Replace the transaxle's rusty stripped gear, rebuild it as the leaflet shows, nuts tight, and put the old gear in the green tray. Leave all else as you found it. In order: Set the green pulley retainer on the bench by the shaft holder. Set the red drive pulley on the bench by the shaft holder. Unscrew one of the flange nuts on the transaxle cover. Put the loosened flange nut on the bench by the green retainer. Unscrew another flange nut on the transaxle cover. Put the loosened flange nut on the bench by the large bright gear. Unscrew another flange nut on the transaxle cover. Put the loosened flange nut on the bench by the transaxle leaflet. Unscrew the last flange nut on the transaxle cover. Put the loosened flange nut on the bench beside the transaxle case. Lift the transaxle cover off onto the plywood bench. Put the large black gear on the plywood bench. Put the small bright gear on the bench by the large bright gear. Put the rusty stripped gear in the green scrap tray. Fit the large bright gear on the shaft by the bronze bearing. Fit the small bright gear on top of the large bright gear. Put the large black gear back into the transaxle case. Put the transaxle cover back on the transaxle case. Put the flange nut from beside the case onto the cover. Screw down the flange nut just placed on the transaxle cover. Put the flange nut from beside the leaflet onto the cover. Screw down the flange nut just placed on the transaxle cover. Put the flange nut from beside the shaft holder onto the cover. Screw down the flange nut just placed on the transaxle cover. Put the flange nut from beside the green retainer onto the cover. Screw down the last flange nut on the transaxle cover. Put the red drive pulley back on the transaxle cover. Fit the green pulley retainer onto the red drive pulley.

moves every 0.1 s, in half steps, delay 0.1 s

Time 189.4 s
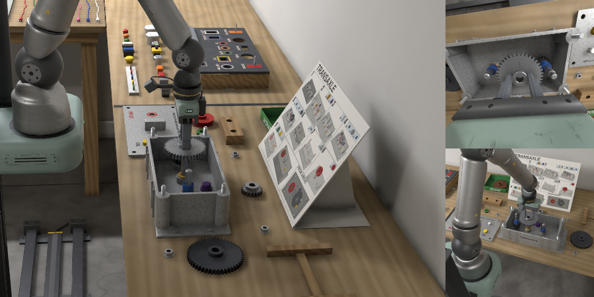C527 R487708658500600500487500599034e429581675

hold
hold
hold
R500506502
R500518502
R500528500
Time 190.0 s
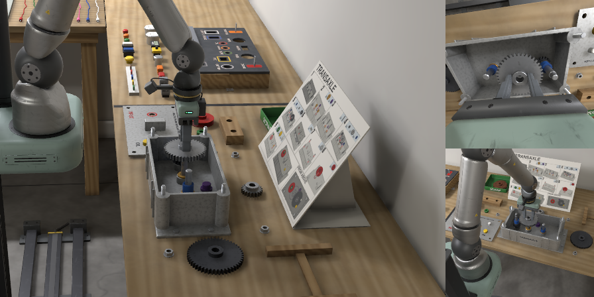C527 R487709658500600500487500599034e431581675

R500532500
R498534500
R500536500
R500534500
R500528500
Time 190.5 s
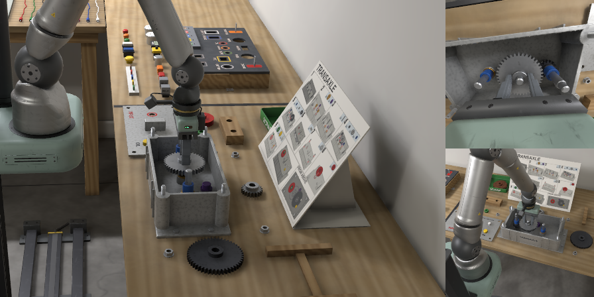C527 R487719658500600500487500599034e439585673

R498516500
R498510500500502500511
hold
hold
R500500500
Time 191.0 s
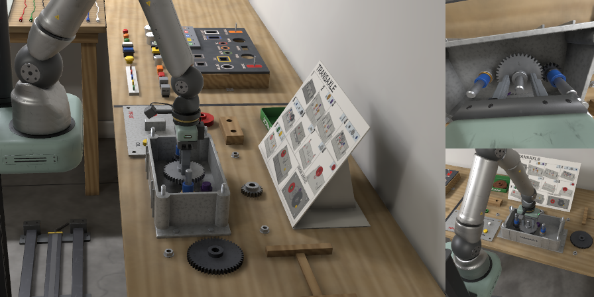C527 R487724658500600500488500599045e443588672

hold
hold
R500482500
R500462500
R498450500
R502448500
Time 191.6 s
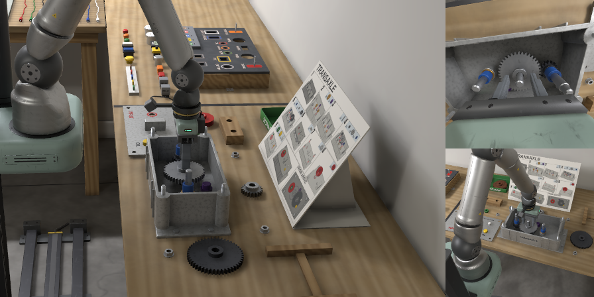C527 R487720658500600500488500599045e440586673

R518456499
R541470500500498500500
R566490500
R585506501
R593516501500498500500
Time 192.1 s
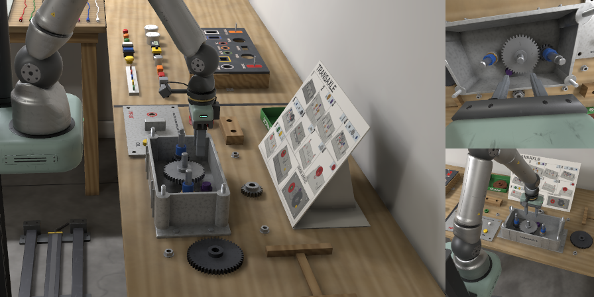C527 R498710658500600500487500599045e437584675

R593522501
R591528500500498500500
R587536501
R574550500500498498500
R562562501500498498500e560558501
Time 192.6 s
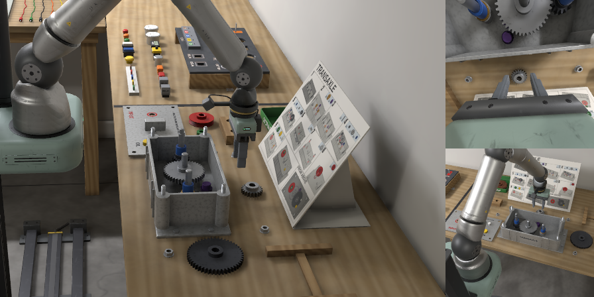C527 R523719658500600500485500599045e457597674

R539560500e548550502
R516548500
R504524499
hold
hold
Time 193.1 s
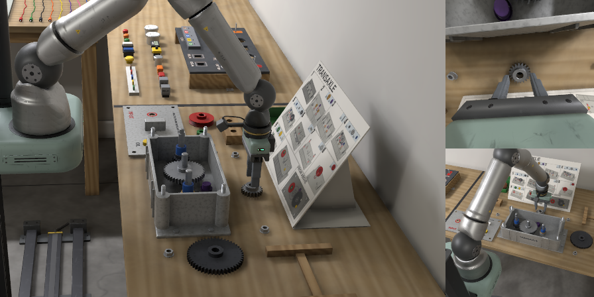C527 R531731658500600500484500599045e468608673

hold
R500510500
R500518500
R500518500
R500512500500498500500
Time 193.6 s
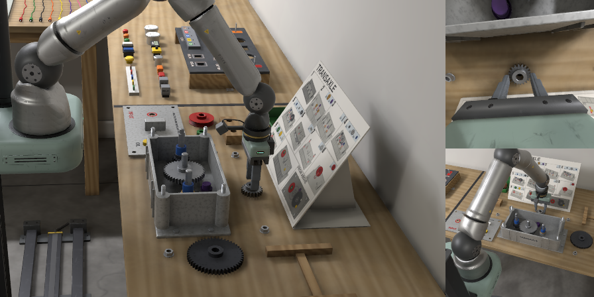C527 R530733658500600500484500599045e468609673

R500510500
R500508500
hold
hold
R500500500500500500460
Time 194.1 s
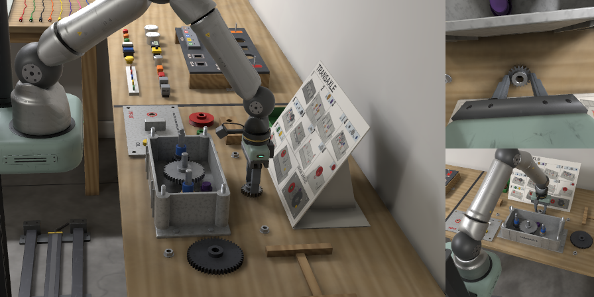C527 R530735658500600500483500599045e469611673

R500500500500500500460
R500500500500500500461
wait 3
R500490500
R498476500
R496448501
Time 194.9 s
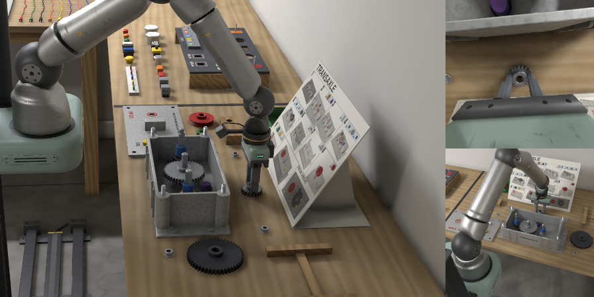C527 R530734658500600500483500599033e469610673

R490422501
R475408498
R458410498
R438422499
R421440499
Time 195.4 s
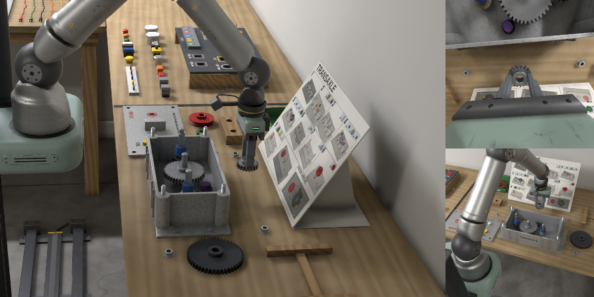C527 R525714658500600500483500599033e457597674

R409458498
R403474500
R399486499
R402496498
R421510499
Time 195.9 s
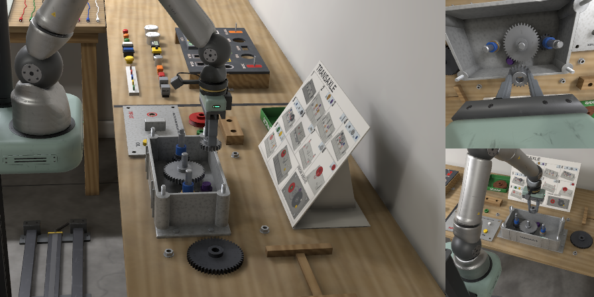C527 R500704658501600500483500599033e435583676

R446520499
R473520501
R492512500
R500506500
hold
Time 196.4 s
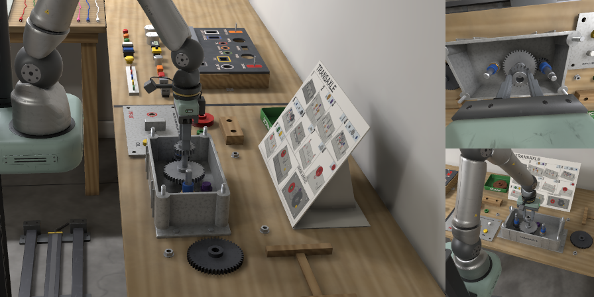C527 R487708658500600500483500599033e430581675

hold
hold
R500508500
R500520500
R500528500
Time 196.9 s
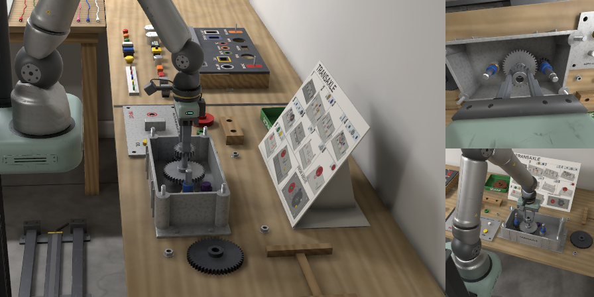C527 R487709658500600500483500599033e431581675

R500532500
R500530500
R500528500
R500518500
R500510500500500500512
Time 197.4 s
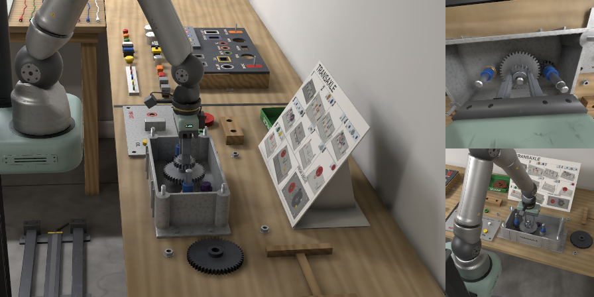C527 R487718658500600500483500599033e437584674

hold
hold
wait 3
R500480500
R500456498
R502436491
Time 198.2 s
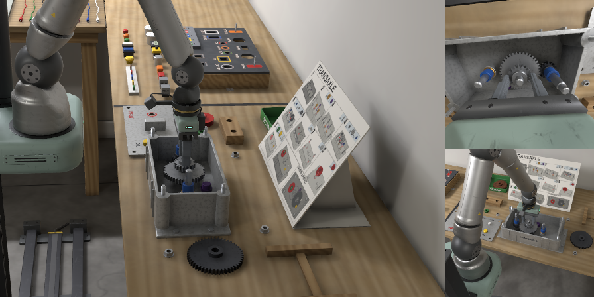C527 R487718658500600500483500599045e437584674

R507430478
R514450451
R521480427
R527506413
R528518406
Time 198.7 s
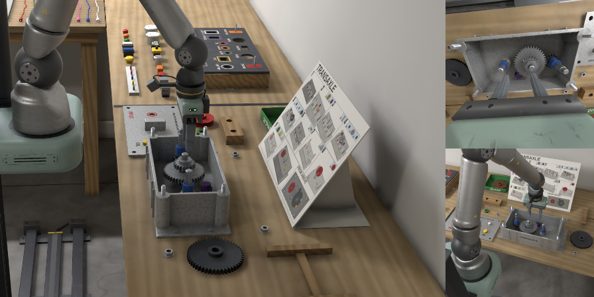C527 R490703647500600500483500599045e430581672

R527524402
R527524402
R525522405
R525522405
R527524404
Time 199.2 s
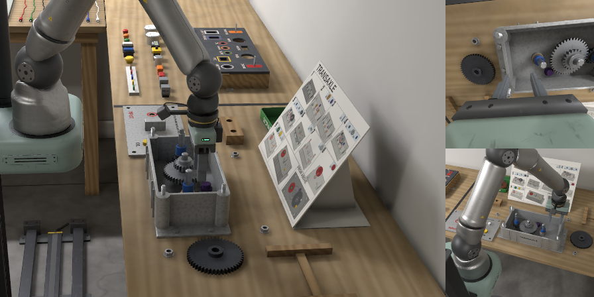C527 R498709621500600500483500599045e442590660

R527524404
R528524406
R526530409
R521548420
R517566438
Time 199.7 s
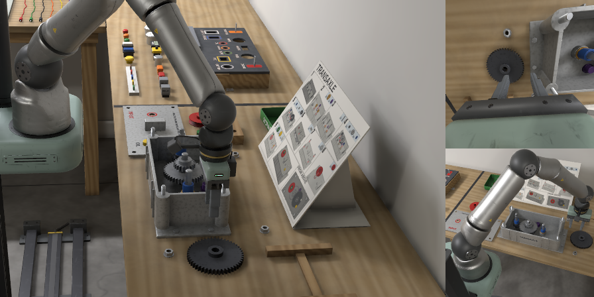C527 R505716594500600501483499599045e452603644

R512566466
R505552486
R501528496
hold
hold
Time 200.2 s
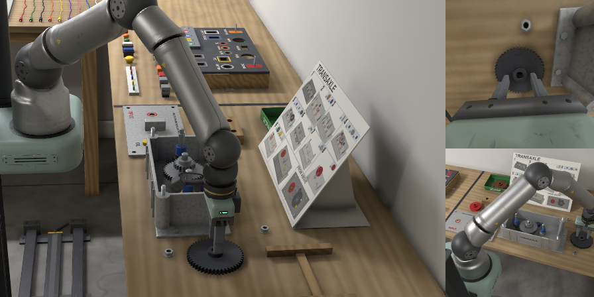C527 R508730585500600500483500599045e458615635

R499500502
hold
R500502500
R500508500
R500516500
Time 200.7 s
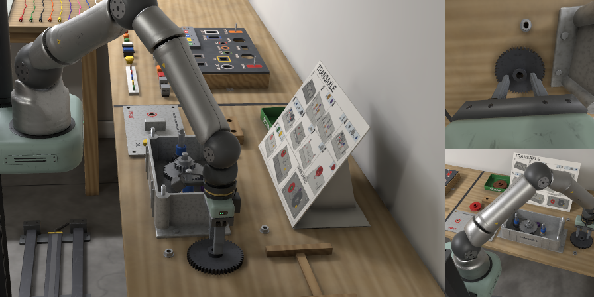C527 R508731585500600500483500599045e458615635

R498518500
R498514500
R500510500
R500508502
hold
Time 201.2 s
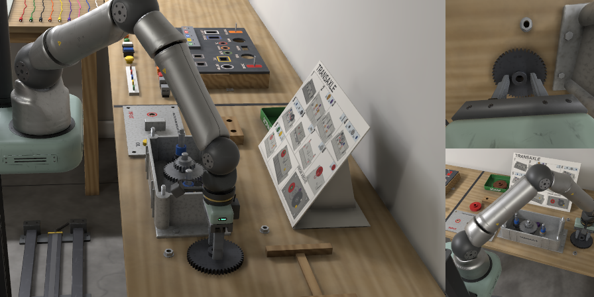C527 R508734585500600500483500599045e459617634

hold
R500500500500502500460
R500500500500502500460
R500500500500500500460
R500500500500500500490
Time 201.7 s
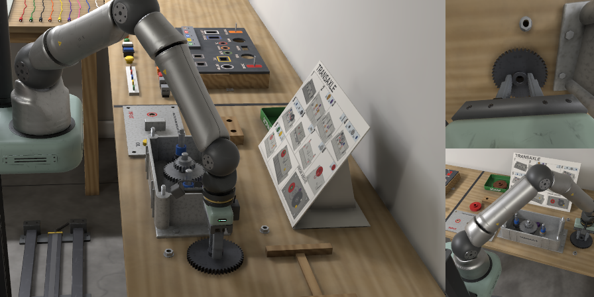C527 R508735586500600500484500599033e459617634

R500500500500500500490
R500500500500500500490
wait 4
R500490500
R500476500
R500442502
R498412507
R493392520500502500500
R490394534
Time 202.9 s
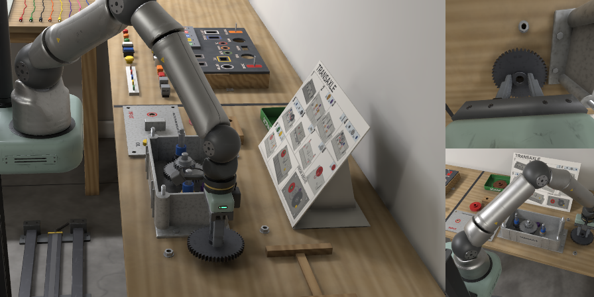C527 R508727586500600500484500599034e456611637

R485408553500502500500
R476426570500504500500
R472446584
R470464592500502500500
R469482597500502500500
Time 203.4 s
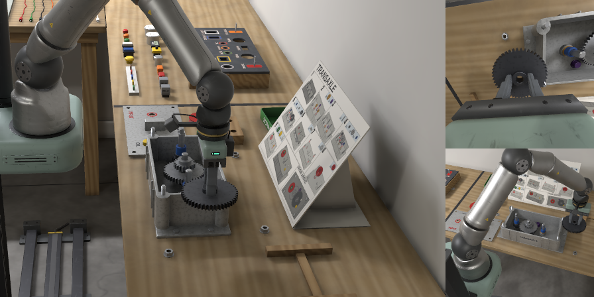C527 R502703602500600500487500599034e445594652

R467492599500502500500
R467500599500502500500
R468504595500502500500
R474514577
R481522554502502501500
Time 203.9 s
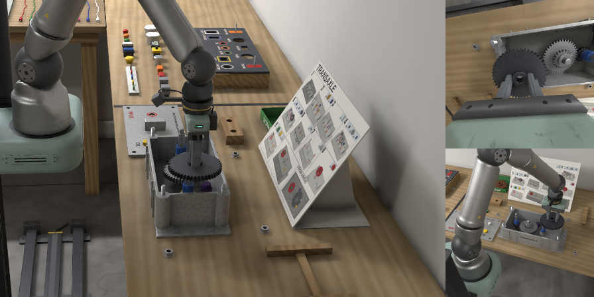C527 R493703629500600499489501599034e435584665

R490520527
R498510509500500500500
R500502500
hold
hold
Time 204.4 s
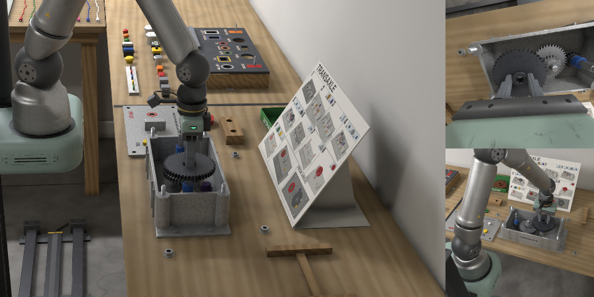C527 R491708637500600500490500599034e435584667

hold
R500502500
R500514500
R498524500
R500526500
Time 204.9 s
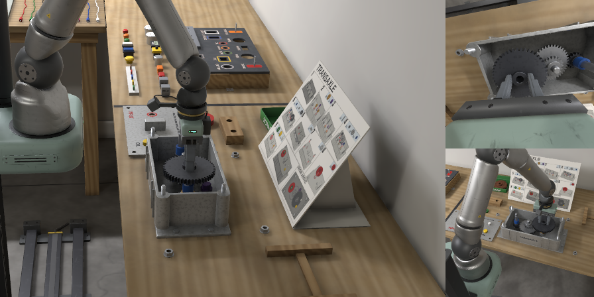C527 R491711637500600500490500599034e437585667

R500526500
R500522500e520512499
R498514500
R500508502500500500511
hold
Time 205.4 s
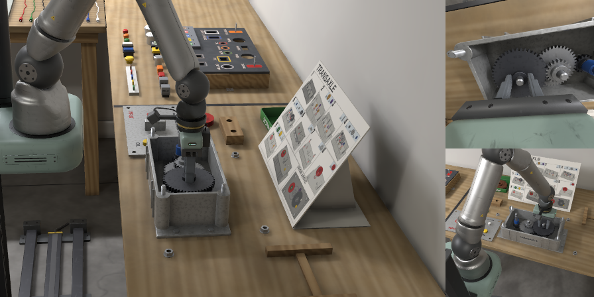C527 R491718637500600500490500599034e442588665

hold
hold
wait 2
R500480500
R498456500
R497432511
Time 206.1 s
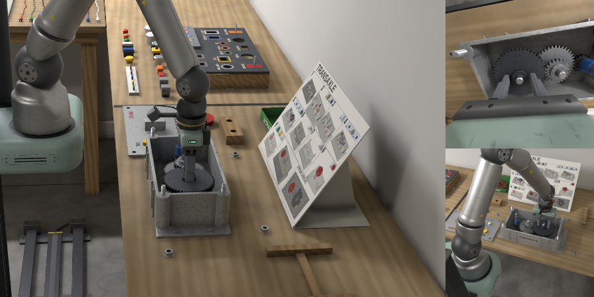C527 R491715637500600500490500599045e441588666

R494422526
R487432553500498500500
R478450578
R474472593500498500500
R474490600
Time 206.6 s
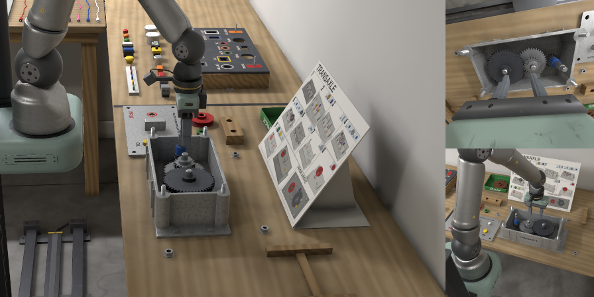C527 R487698650500600500489500599045e426579674

R474504601
R474512600500498502500
R474518600
R474522600502498500500
R474526600502498500500
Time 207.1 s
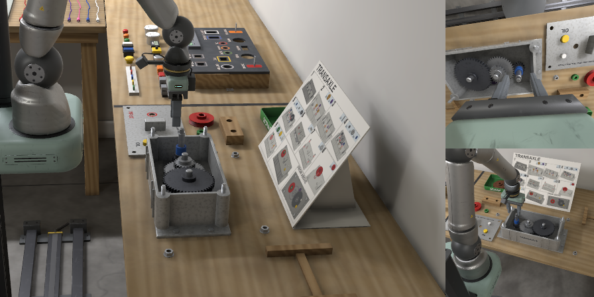C527 R479701678500600499488501599045e417577681

R473526598
R475528597500498500500
R475530595
R475530595502498500500
R475532595
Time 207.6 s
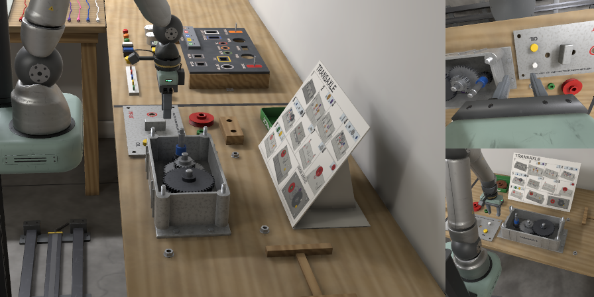C527 R472709705500600499486501599045e419577688

R475534595
R475538595500498500500
R476542591
R478546584502498501500
R485548562
